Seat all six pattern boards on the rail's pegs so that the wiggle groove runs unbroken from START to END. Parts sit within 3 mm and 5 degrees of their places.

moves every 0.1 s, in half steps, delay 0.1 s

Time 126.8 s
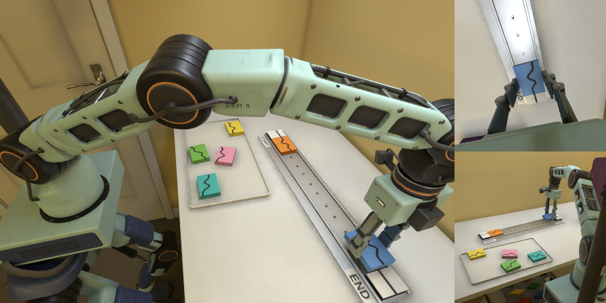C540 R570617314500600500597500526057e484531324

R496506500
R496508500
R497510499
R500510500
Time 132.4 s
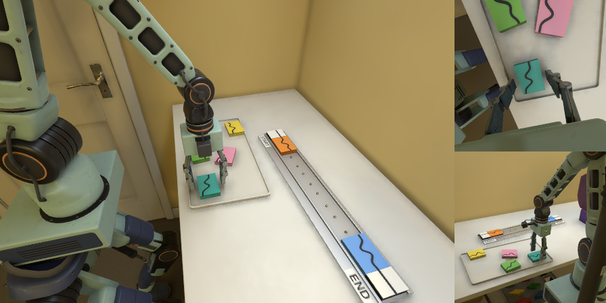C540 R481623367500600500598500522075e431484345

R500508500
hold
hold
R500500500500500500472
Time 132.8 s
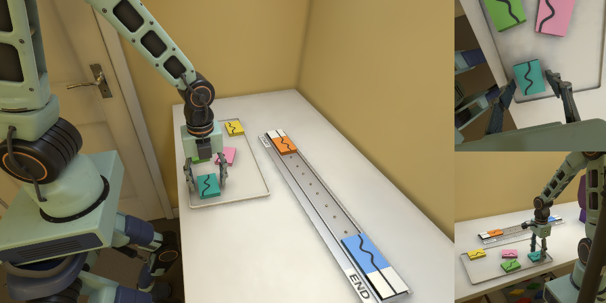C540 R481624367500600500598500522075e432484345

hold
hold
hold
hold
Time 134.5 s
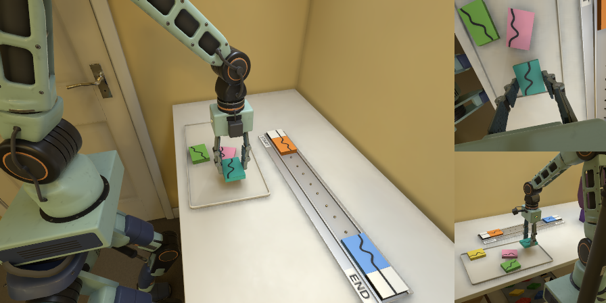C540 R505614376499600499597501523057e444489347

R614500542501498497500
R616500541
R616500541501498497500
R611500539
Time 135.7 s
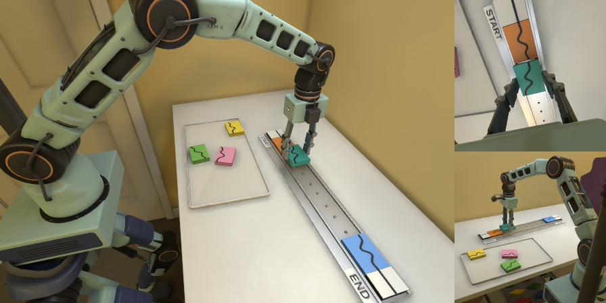C540 R549617391500600500597500526057e475514356

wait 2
R500500500
R502502499
R503506501
R500508500
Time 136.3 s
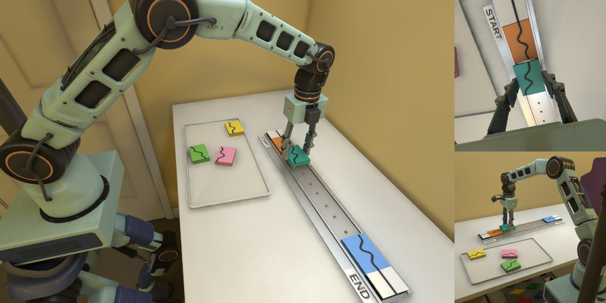C540 R549617391500600500597500526057e475514356

R500510500
R499510503
R499512503
R501512502
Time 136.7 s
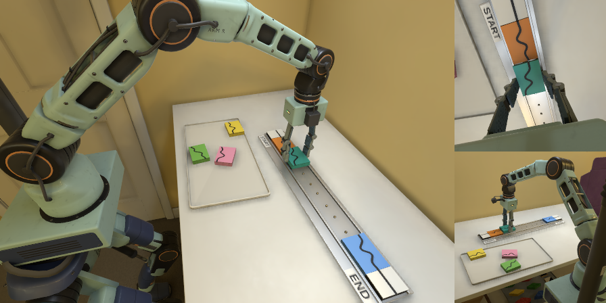C540 R549620391500600500597500526057e476516356

R500510500
R500510500
R500508500
R500506500
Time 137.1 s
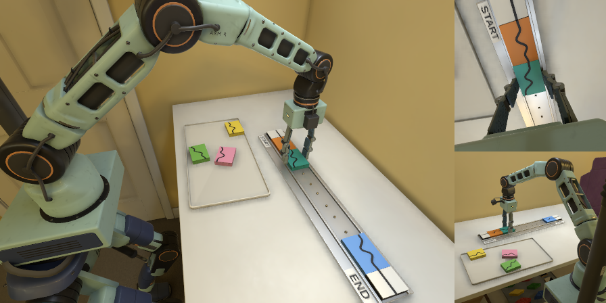C540 R549622391500600500597500526057e476517356

hold
hold
R500502500500500500515
hold
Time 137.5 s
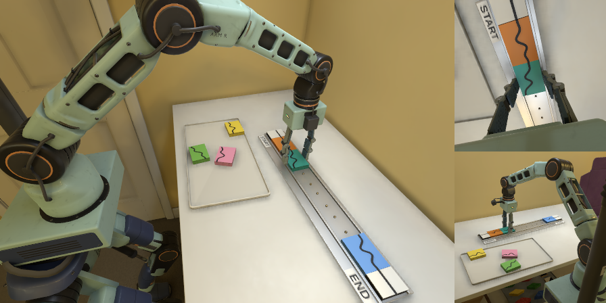C540 R549623391500600500597500526057e477517356

hold
hold
R500492500
R500480500
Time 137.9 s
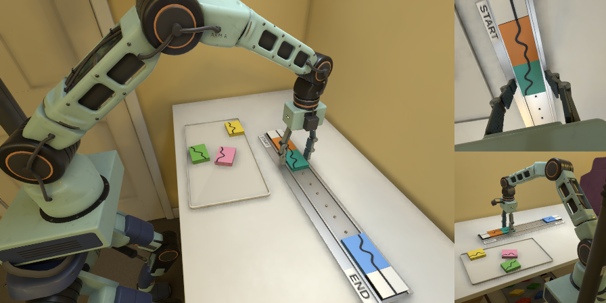C540 R549623391500600500597500526072e477517356

R498468501
R492460501
R472464504501506502500
R442478511501514502500
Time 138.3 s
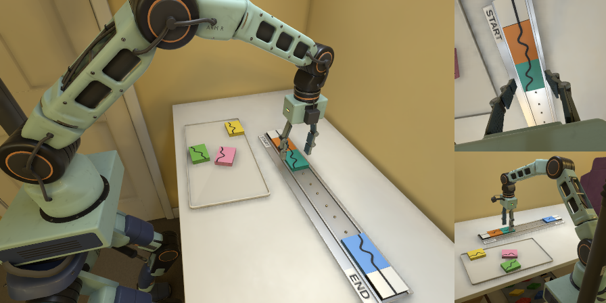C540 R547615391500600500597500525072e473512355

R414490516498522501497
R394496519498526501500
R386498520500526500500
R384500521501526502500
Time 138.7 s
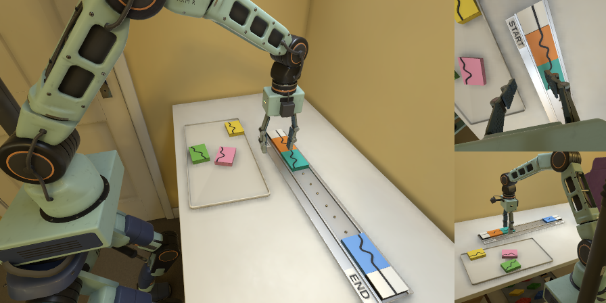C540 R527614395501600500600499508069e459499357

R384502521499528503500
R386506520499528503500
R399514517501524502500
R423526512501518504500
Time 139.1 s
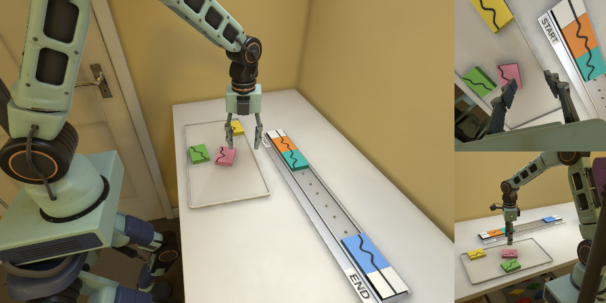C540 R505614399501600500599499490069e447492358

R452528510500510504500
R478520504499504503500
R492510501
hold
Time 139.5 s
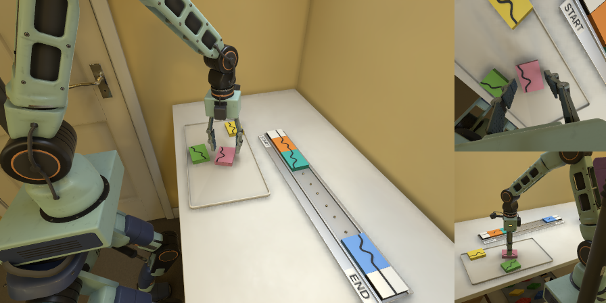C540 R493619401500600500598500481069e444490360

hold
hold
R502504499500502500500
R501508497
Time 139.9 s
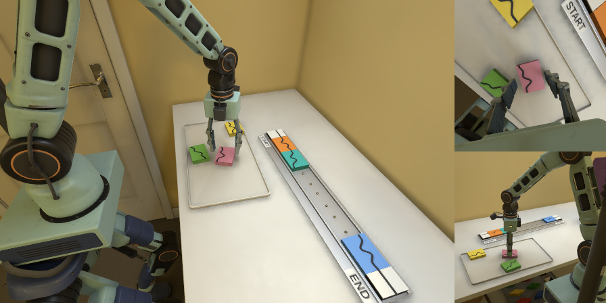C540 R493620401500600500598500480069e444490360

R500510496
R500510496
R501510497
R502510499
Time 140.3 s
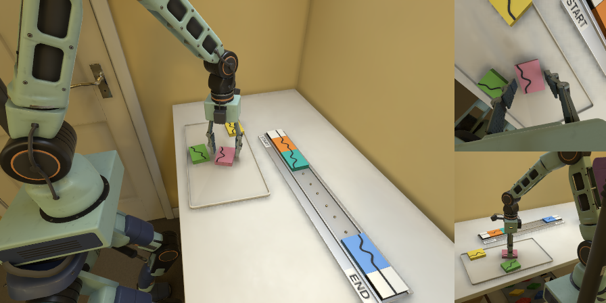C540 R493622400500600500598500480069e445491360

R502510499
R500510500
hold
R500502500
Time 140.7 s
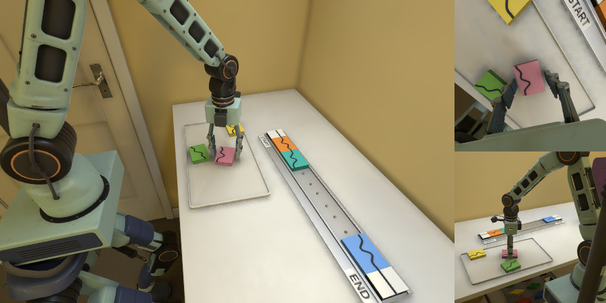C540 R494624400500600500598500480069e446492361

R500500500502500499478
hold
hold
hold
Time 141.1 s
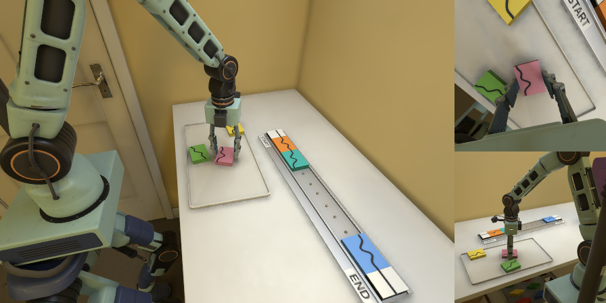C540 R494624400500600501598500480057e446492360

hold
hold
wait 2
R500490500
R500476500
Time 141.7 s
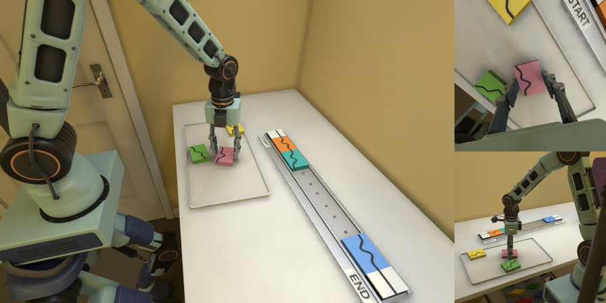C540 R494624400500600500598500480057e446491360

R502460499
R507452497500498500500
R527462487498494501500
R552478478498490501500
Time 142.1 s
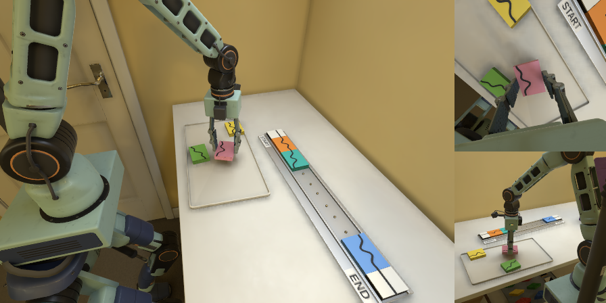C540 R494616400500600501598500480057e442489358

R578494464500484500500
R594498456500478500500
R604500452500478500500
R604500454499478498500
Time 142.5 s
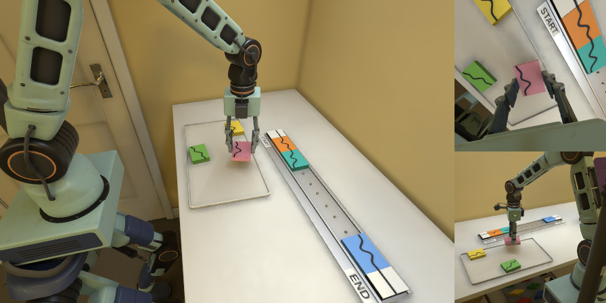C540 R510613393499600500600501492057e449492355

R604500452501478497500
R606500451501476497500
R604500452499478498500
R600500454499478498500
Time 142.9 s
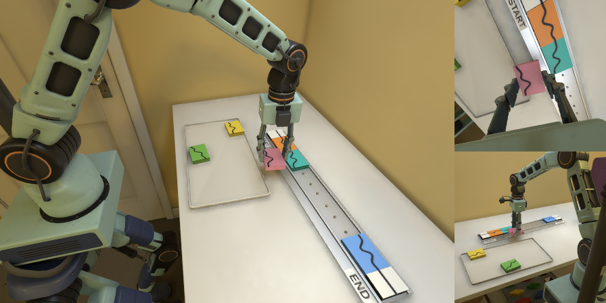C540 R535613380499600500599501512057e466504350

R586502461499482498500
R569502467499486498500
R542510482501490497500
R519516493
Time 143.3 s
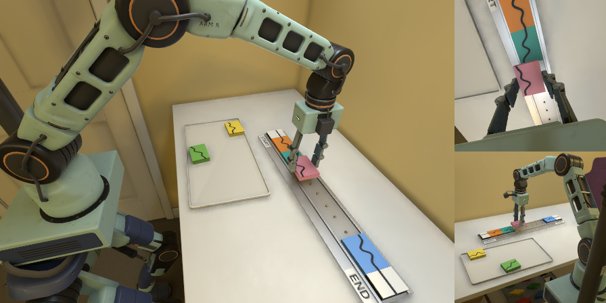C540 R551614373498600500597502524057e474512347

R506516498
R502510499
R500504500499500498500
hold
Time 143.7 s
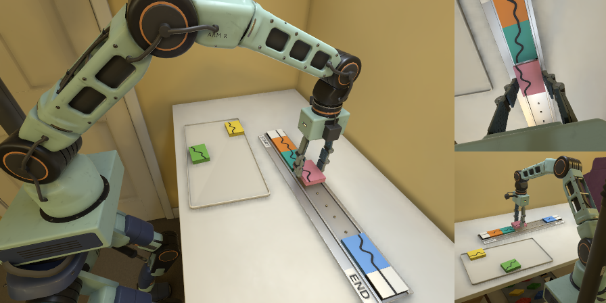C540 R554617372500600500597500526057e476515347

hold
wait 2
R500502500
R500506500
R500508500
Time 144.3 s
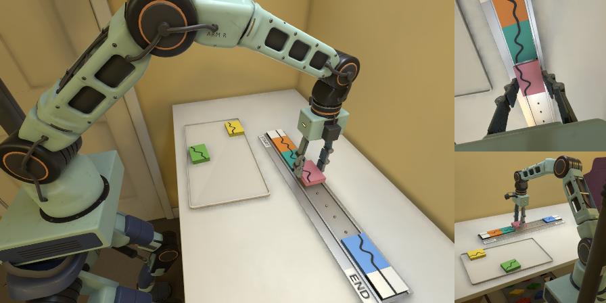C540 R554617372500600500597500526057e476515347

R498510501
R498512501
R499512503
R501510502
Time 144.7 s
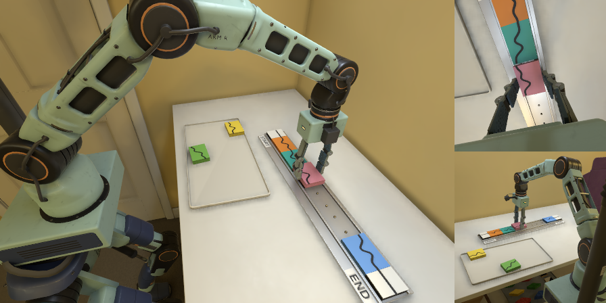C540 R554619372500600500597500526057e477515347

R501510502
R500512500
R500510500
R500506500
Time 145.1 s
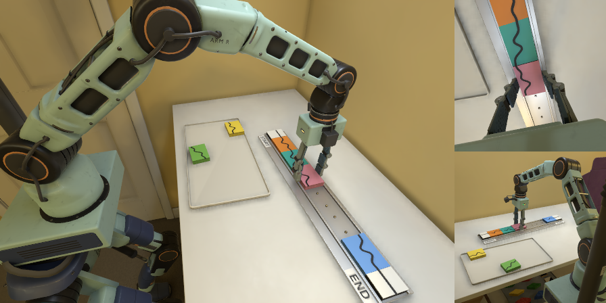C540 R554622372500600500597500526057e478517347

R500504500
hold
hold
R500500500500500500500
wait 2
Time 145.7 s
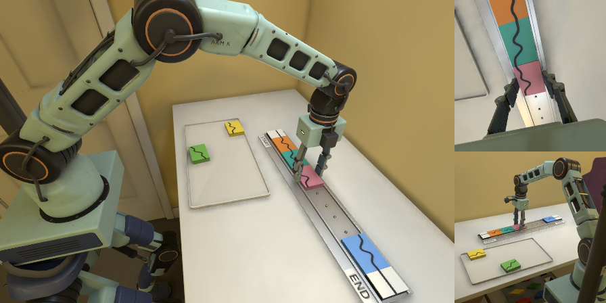C540 R554623372500600500597500526057e478517347

hold
R500500500500500500515
hold
hold
hold
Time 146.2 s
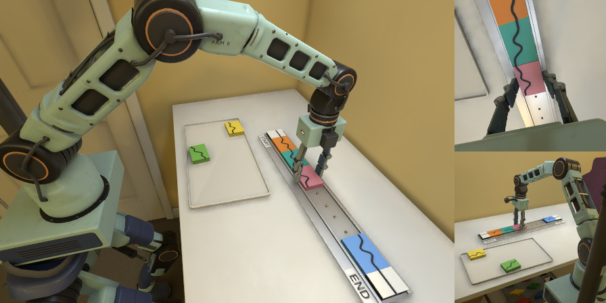C540 R554623372500600500597500526069e478517347

hold
hold
R500496500
R500486500
R498472501
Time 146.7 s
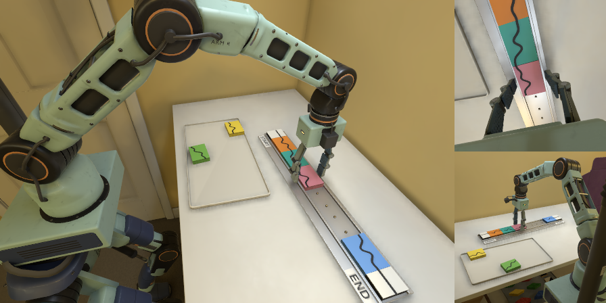C540 R554622372500600500597500526072e477516347

R493462503
R478462509
R448474520
R418488531498498501500
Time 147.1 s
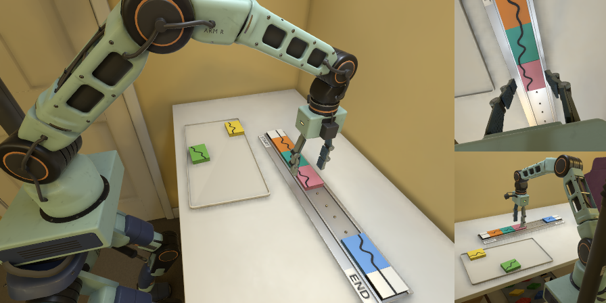C540 R552615373500600500597500526072e474512347

R393496540
R382498545501498502503
R378500546501498502500
R378500546
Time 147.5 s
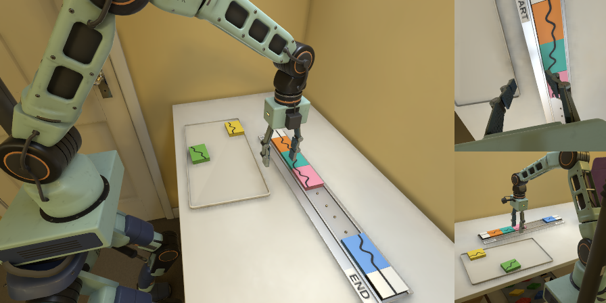C540 R527614383500600500596500527075e457497350

R380500545499498503500
R380498545
R380498545501498502500
R380500544
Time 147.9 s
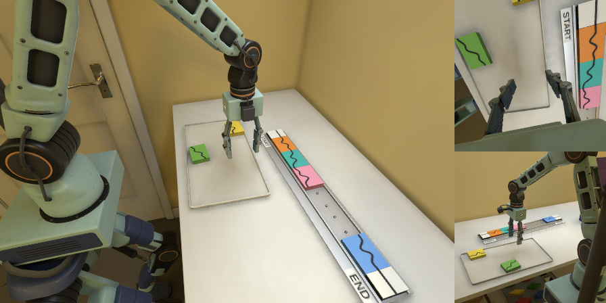C540 R500613393500600500596500528075e442488353

R383506542499498503500
R397514539
R416524532
R444528521
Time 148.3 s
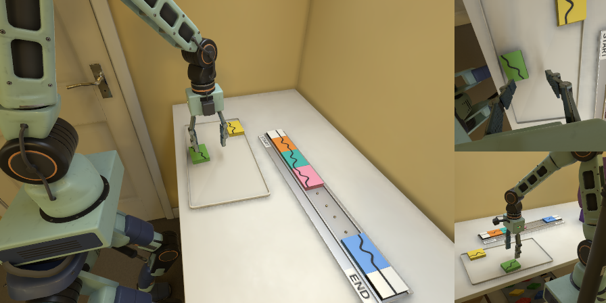C540 R479615401500600499596500529075e434485355

R473522513
R489514506
hold
hold
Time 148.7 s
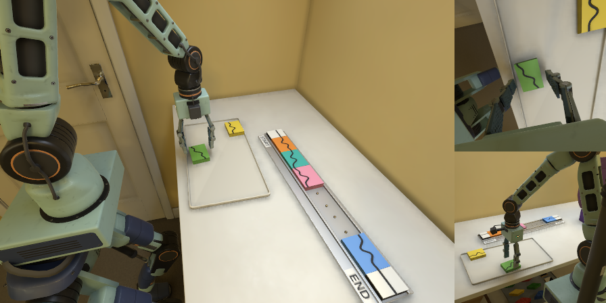C540 R471619404500600499596500529075e434486357

hold
R500500500
R500504500502498499500
R500508500
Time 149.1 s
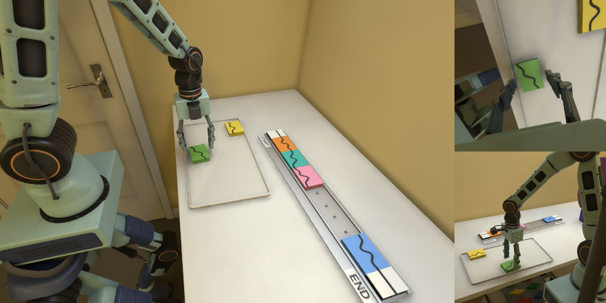C540 R471620404500600500596500530075e434486357

R500510500
R500510500
R500510500
R500510500
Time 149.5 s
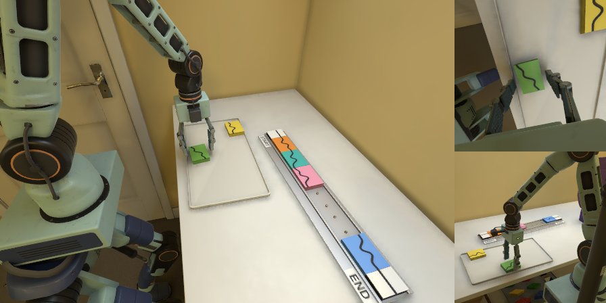C540 R471622404500600500595500530075e435486358

R500510500
R500508500
hold
hold
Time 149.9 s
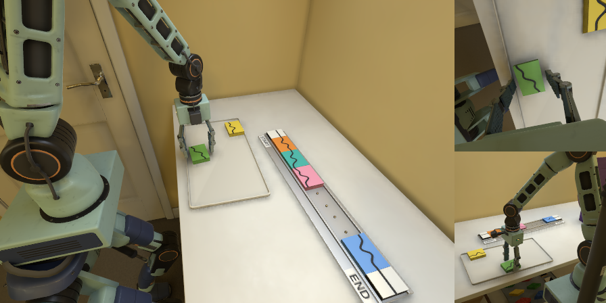C540 R471624404500600500595500530075e437487358

R500500500500500500472
hold
hold
hold
